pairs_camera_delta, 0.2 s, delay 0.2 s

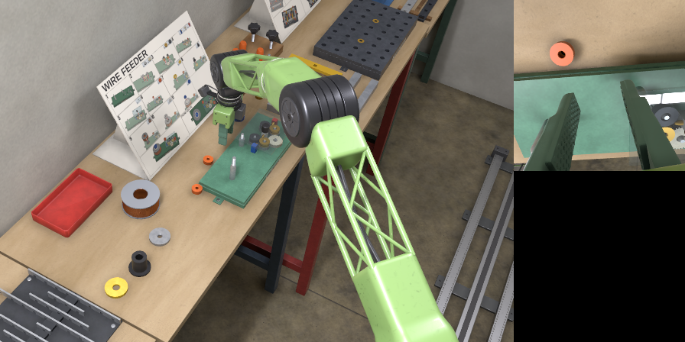R -87 -93 1840, -9 68 72, 31 -67 67, 41. Base. Camera 1352, 9 -69 -72

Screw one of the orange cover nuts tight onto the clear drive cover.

position x=-48 y=+45 z=+12 rotation rx=+0.4 ry=-2.6 rz=-2.9 | base forward=+0 left=+0 turn_left=+0.0
